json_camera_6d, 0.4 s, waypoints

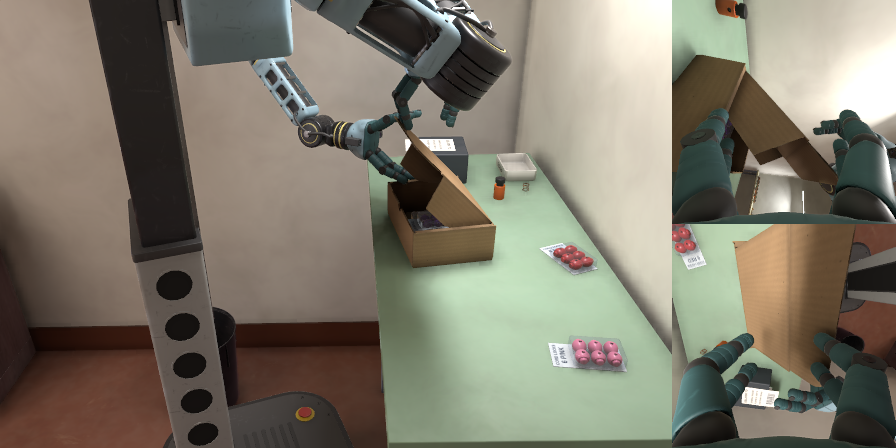R 169 -197 1128, 3 88 48, -99 9 -10, 62, tips 19 -39 131, 19 39 131, -19 39 131, -19 -39 131. L 149 -159 1242, 86 21 -46, 5 -94 -34, 112, tips 18 66 131, 19 -66 131, -19 -66 131, -19 66 131. Base. Camera 600, -4 -88 -48
{"right": {"position": [0.169, -0.197, 1.128], "rotation": [0.127, 0.468, -0.874, -0.991, 0.090, -0.095], "gripper": 0.062, "thumb": [0.019, -0.039, 0.131], "index": [0.019, 0.039, 0.131], "middle": [-0.019, 0.039, 0.131], "ring": [-0.019, -0.039, 0.131]}, "left": {"position": [0.149, -0.159, 1.242], "rotation": [0.504, -0.266, 0.822, 0.054, -0.940, -0.337], "gripper": 0.112, "thumb": [0.018, 0.066, 0.131], "index": [0.019, -0.066, 0.131], "middle": [-0.019, -0.066, 0.131], "ring": [-0.019, 0.066, 0.131]}, "base": [0.000, 0.000, 0.000]}

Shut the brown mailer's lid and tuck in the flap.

{"right": {"position": [0.161, -0.189, 1.129], "rotation": [0.135, 0.467, -0.874, -0.990, 0.094, -0.103], "gripper": 0.063, "thumb": [0.019, -0.039, 0.131], "index": [0.019, 0.040, 0.130], "middle": [-0.019, 0.039, 0.131], "ring": [-0.019, -0.039, 0.131]}, "left": {"position": [0.149, -0.153, 1.244], "rotation": [0.504, -0.265, 0.822, 0.057, -0.940, -0.337], "gripper": 0.112, "thumb": [0.018, 0.066, 0.131], "index": [0.019, -0.066, 0.131], "middle": [-0.019, -0.066, 0.131], "ring": [-0.019, 0.065, 0.131]}, "base": [0.000, 0.000, 0.000]}
